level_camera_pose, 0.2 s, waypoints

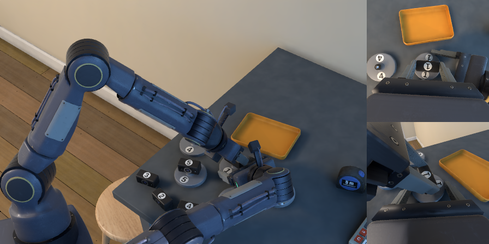R 12 1274 1093, -41 52 75, 88 0 48, 89. L 6 1235 1103, 36 87 35, 69 0 -72, 59. Camera 2162, -8 70 71, 99 11 0
R503819523459552575588500548089 L501809526536587535569500428059

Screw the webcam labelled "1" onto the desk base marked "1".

R503819523459552575588500548073 L501809526546587519537501407047
